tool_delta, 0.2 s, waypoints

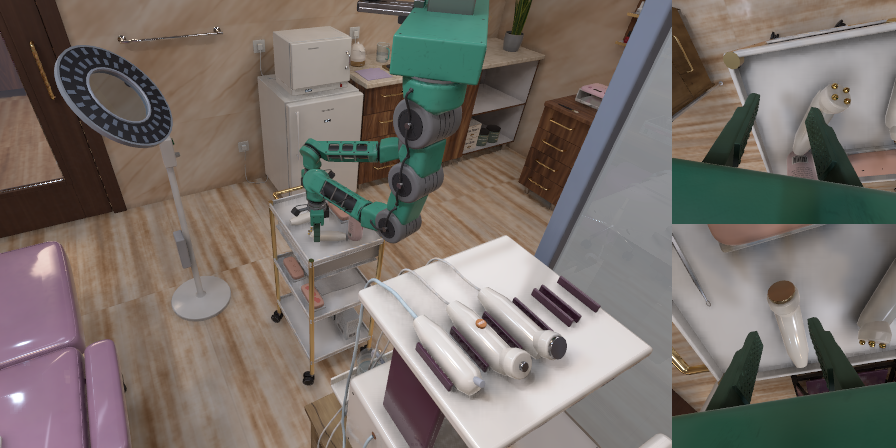R -67 1021 1434, 0 100 0, 50 0 -87, 54. L -42 1023 1226, 0 100 0, -7 0 100, 54. Base. Camera 1901, 2 62 79, 100 -3 0

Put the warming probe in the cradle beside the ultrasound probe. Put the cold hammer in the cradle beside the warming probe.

R500500500 L494508500500500501500 B500500500
